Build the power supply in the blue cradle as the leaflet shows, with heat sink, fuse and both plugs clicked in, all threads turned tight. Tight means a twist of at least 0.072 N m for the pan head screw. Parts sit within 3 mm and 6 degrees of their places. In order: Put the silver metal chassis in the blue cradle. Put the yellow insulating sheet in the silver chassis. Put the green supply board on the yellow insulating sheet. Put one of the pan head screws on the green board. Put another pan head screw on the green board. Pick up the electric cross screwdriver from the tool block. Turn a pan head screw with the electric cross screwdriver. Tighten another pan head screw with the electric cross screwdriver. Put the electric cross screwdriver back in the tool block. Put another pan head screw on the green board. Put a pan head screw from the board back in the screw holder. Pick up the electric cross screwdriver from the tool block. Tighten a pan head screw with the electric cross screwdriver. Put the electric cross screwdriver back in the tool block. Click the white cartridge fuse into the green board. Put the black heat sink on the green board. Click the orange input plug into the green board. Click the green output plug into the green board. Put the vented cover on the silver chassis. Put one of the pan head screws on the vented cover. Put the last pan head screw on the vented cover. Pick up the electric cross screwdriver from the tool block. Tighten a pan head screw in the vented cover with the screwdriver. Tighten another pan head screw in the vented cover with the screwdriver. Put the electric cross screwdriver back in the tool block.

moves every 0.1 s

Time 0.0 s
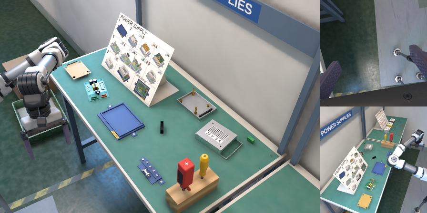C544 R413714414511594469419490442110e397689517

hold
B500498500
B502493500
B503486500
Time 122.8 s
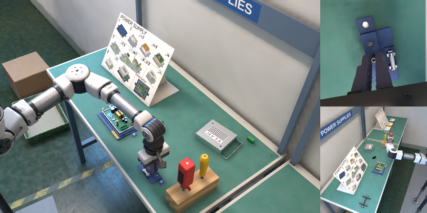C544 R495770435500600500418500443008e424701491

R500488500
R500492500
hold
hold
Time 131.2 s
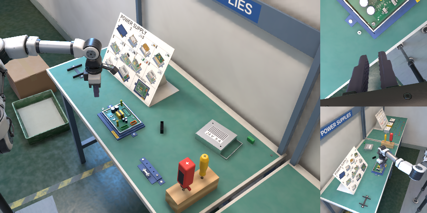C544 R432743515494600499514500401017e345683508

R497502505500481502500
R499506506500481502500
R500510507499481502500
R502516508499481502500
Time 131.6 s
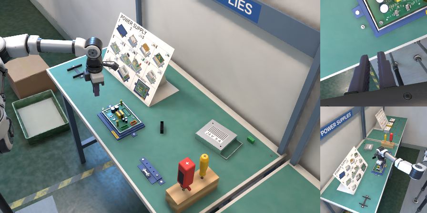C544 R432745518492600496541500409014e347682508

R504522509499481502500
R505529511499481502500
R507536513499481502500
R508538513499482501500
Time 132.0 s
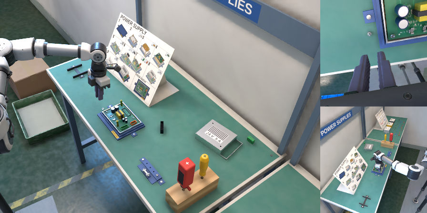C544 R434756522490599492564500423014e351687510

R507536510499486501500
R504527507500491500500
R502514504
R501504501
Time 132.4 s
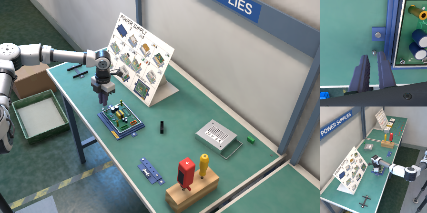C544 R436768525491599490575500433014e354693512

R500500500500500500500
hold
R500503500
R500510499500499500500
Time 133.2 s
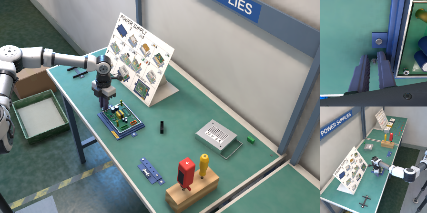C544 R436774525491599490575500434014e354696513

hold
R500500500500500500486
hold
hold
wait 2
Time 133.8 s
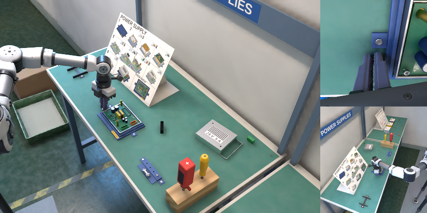C544 R436774525491599490575500434003e354696513

hold
hold
hold
R498497503504505497500
R496493505507510494500
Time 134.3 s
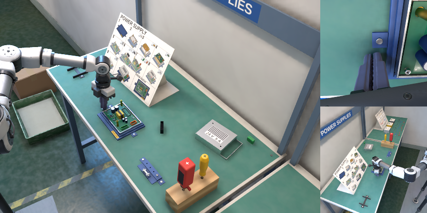C544 R435773526493600493572500431002e353695512

R495493506509513491500
R495496506508514490500
R495498507508514490500
R495498506507514490500
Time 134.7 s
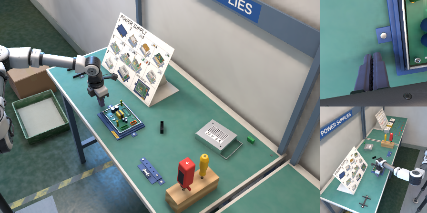C544 R433771528507600505557500418002e343694510

R495498505507514489500
R495499505506514489500
R496499505506514489500e471514492
R496499505505514488500
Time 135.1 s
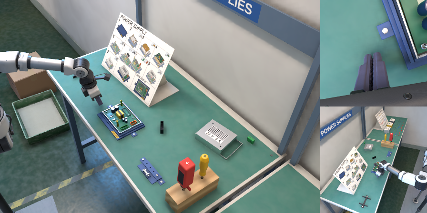C544 R431771530524597511539501408002e331697507

R496498504505513488500
R495498503504513488500
R497499503503513487500
R497500503503512485500
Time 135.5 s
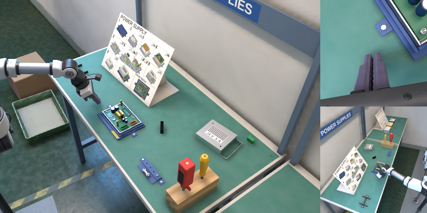C544 R430770532543590510522501402002e319705502

R498501502503511484500
R499502500503510484500
R499502499502509484500
R499502499501509484500
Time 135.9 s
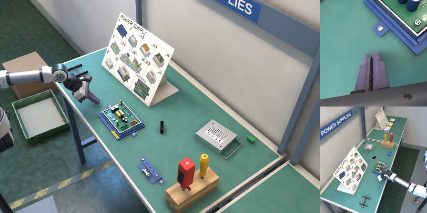C544 R429771532563577506508501400002e309718495

R498502500500509483500
R499502500500510483500
R498502500500509483500
R498501499500509484500
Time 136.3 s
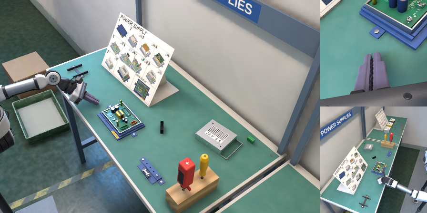C544 R428771532580560497495501400002e304735487

R498501499500507488500
R499502499500504493512
hold
R500501500
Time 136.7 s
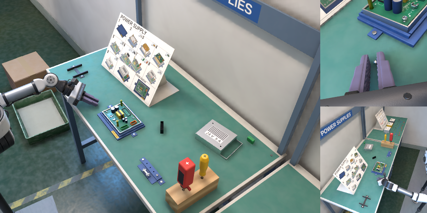C544 R428772531585553493490502401014e304745483

hold
hold
hold
R500492500500501501500
R501485500500501503500
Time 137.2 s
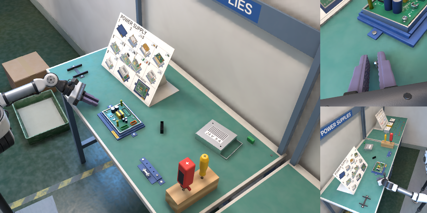C544 R428771531584553492490502401014e304744483

R502486500501500509500
R502493500501500515500
R502498499501500518500
R502501499502500519500
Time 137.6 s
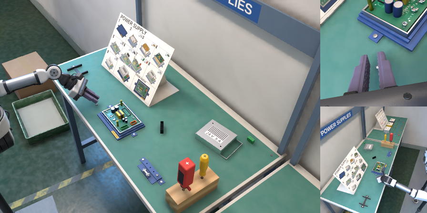C544 R428767531573568492489501401014e306729491

R501501500502500519500
R501500500502500518500
R501500500502500518500
R501500500502500519500
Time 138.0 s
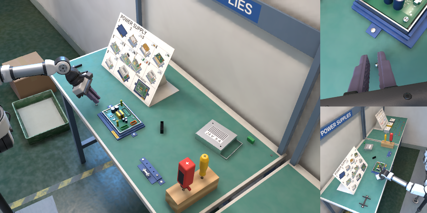C544 R429768531553584495489501401014e314713499

R501499500502500519500
R501499500502500519500
R501499500502500518500
R501498500502500518500
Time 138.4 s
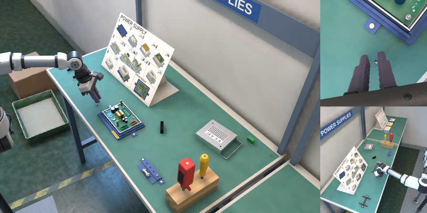C544 R430767531529596497489500401014e327699506

R500498500502500519500
R500497500502500519500
R501497500502500517500
R501497500502500515500
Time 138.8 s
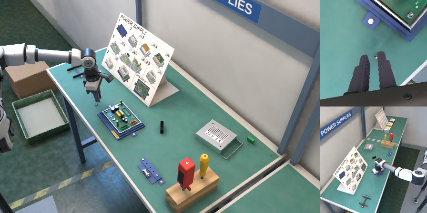C544 R430766531504600500489500401014e341690509

R500499500502500510500
R500500500
hold
hold
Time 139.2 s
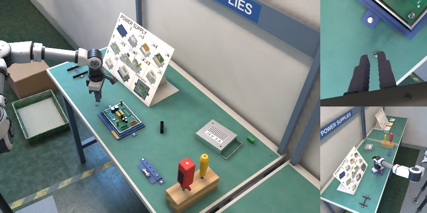C544 R430766531495600501489501401014e347688510

R499502500500495500500
R499504500500489500500
R498506500499486500500
R498506500500485500500
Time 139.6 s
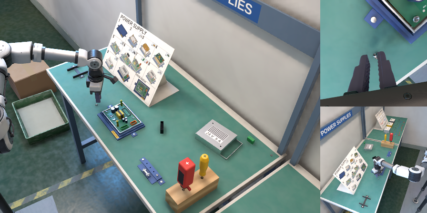C544 R430767531495600500501500400014e347688510

R498506500500486500500
R499504500500488500500
R499503500500492500500
R500501500
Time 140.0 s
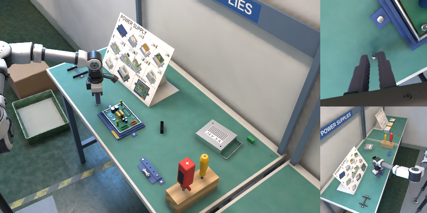C544 R429769531495600499518500402014e346689510

hold
hold
R499503500500506500500
R499506500500511499500
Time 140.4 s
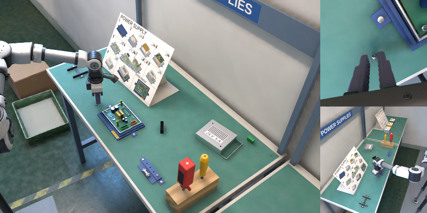C544 R429769531495600500516500401014e346689510

R499508500500511499500
R499509500500508500500
R499510499500505500500
R499509500
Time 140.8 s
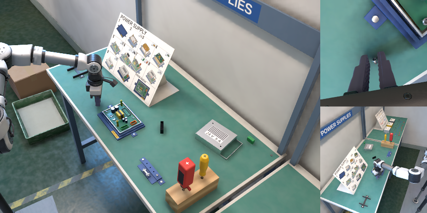C544 R428773531495600500504500400014e346691510

R499506500
R500502500
hold
R501500500500500500486
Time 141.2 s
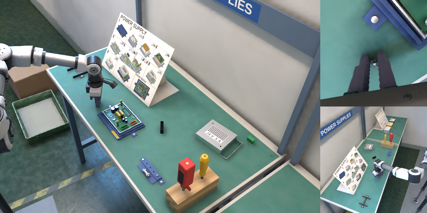C544 R428775531496600500503500400014e346692511

R500500500
hold
hold
R500498500
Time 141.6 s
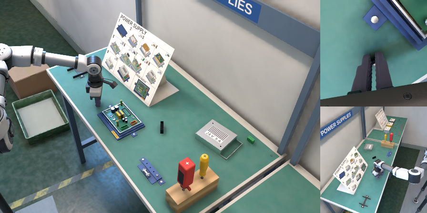C544 R428775531496600500503500400008e346692511

R500492500
R500484500
R500479500
R500480500
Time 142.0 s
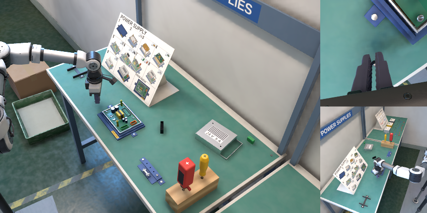C544 R428768531496600500503501400008e345689510

R500487500
hold
hold
hold
R503488494500500499500
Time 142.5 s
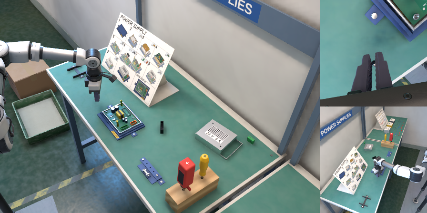C544 R428766531496600500503500400008e345687509

R508477487500501496500
R515475473500502490500
R522482461500503486500
R527489453499504483500
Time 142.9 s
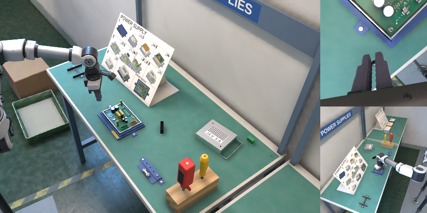C544 R434757521508600501501501400008e341684507

R529494451499505482500
R529497453499504481500
R530497454499504481500
R530498456498504481500
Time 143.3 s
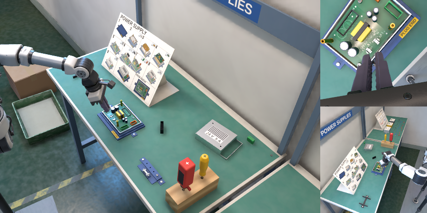C544 R446755502533594499495501400008e337688507

R531498458498505481500
R531498460498505481500
R530498461497505481500e503528506
R530499461497504481500e506532507
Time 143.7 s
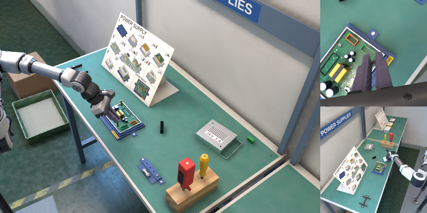C544 R459754485556583493488500401008e338696509

R531500461497504481500
R532502459497504481500
R532504458497505481500
R532506457497505481500
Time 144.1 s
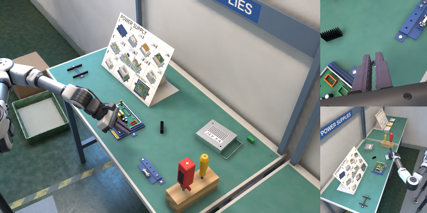C544 R472755468575564486482500402008e344713512

R533509456497504482500
R533512456496504482500
R531515459496504483500
R523518468497503487500e516560479
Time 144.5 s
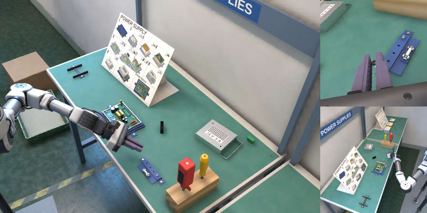C544 R485759450588543478476500403008e355743508

R515518478498502492500e510542482
R508512490499501496500e504522489
R503505497500500498500e501508495
hold
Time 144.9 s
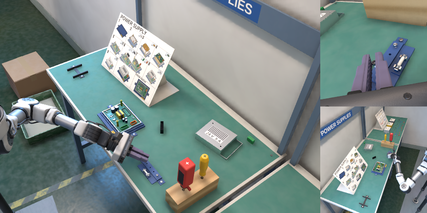C544 R489764444590535476474501403008e358755503

hold
hold
R499503501e498504498
R499505501e496509495
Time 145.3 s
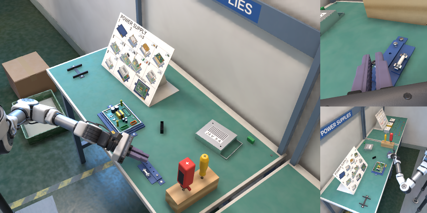C544 R489765445591535476474501403008e357755502

R499506501e495512493
R499505500e496511493
R499506500
R499506500
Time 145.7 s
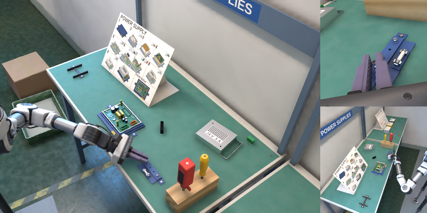C544 R489767445591535476474501403008e356759500

R499506501
R500505501
R500504500
hold
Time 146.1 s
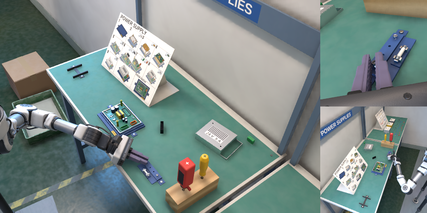C544 R488769445591535476474501403008e355760499

hold
R500500500
R501499500
R502499500
R502500500
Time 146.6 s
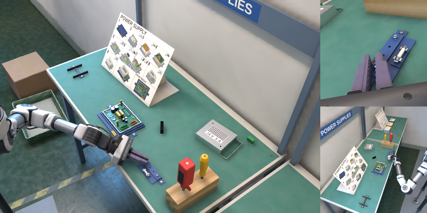C544 R489769445590535476474501403008e355760499

R501500500
hold
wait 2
R501501500
R501502500
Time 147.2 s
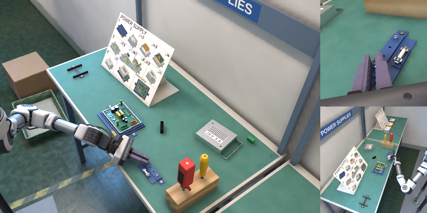C544 R489769445591535476474501403008e356760499

R500503500
hold
R500501500
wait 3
R500500500500500500510
R500500500500500500507
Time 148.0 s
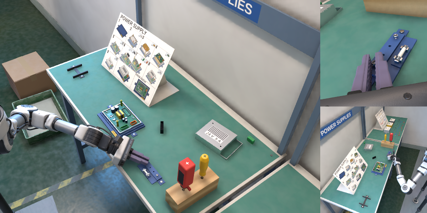C544 R489770445591535476474501403008e355761499

hold
hold
hold
hold
R500494500
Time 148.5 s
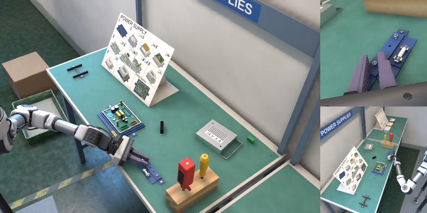C544 R489770445591535476474501403015e355761499

R500483500
R500472500501500501500
R500466499501501502500e514475515
R501463497501503505500e520461521
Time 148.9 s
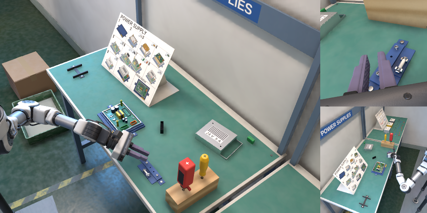C544 R489760445590537476474501403015e359755502

R502461495502505509500e527444526
R503461492504507512500e533431525
R504464490505508514500e535425519
R506467487506509515500
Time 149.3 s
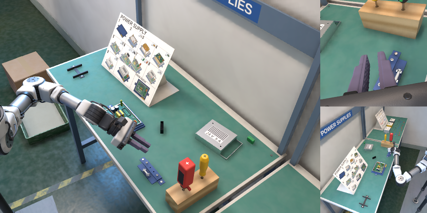C544 R490745442581551471465501406015e371729512

R508469483506509515500
R512470478507509515540
R515471474507509515540
R518472469507510515540
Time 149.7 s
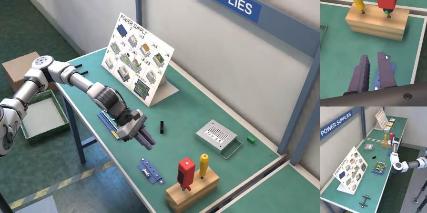C544 R495732433563570467453501412015e389704510

R520474466508510514540
R522475465509509513540
R524475464509509513534
R524476466509509513500
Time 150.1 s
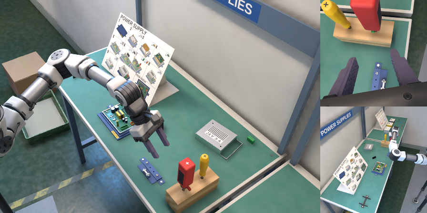C544 R504721419544585469442501419055e413689497

R523478469510509513500
R522480474511509512500
R521481478511509511500
R519483485511509511500
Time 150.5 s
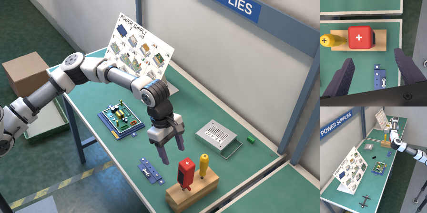C544 R513713408523595478431500428064e431679476

R518486492512509511500
R516491497512509511500
R515497500513509510500
R513507502511508508500
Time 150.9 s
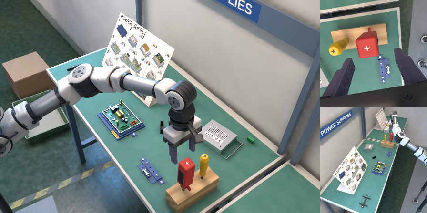C544 R520709405506600492422499437064e442676454

R509517502508506505500
R505519503505503502500
R502511502
hold
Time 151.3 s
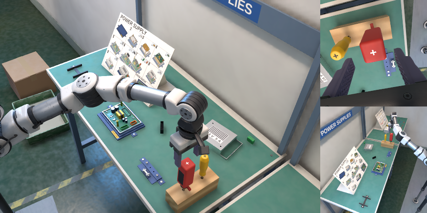C544 R522714406500600500419500442064e445678448

R500500500500500500500
hold
hold
R501514499500499500500
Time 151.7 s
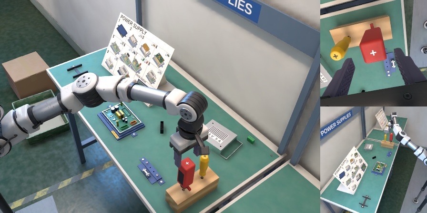C544 R522715406500600500418500442064e445678448

R501527499
R501534500
R500530500
R500523500
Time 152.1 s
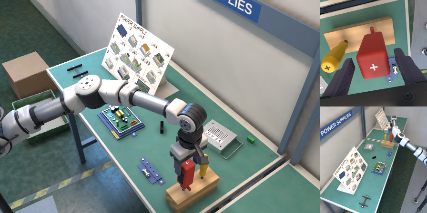C544 R523726406500600500419500441064e446683451

R500517500
R500509500
hold
hold
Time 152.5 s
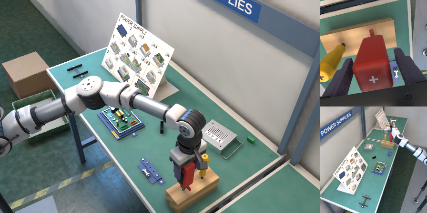C544 R522731406500600500419500441064e446685453

R500500500500500500460
R500500500500500500460
R500500500500500500460
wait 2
R500500500500500500460
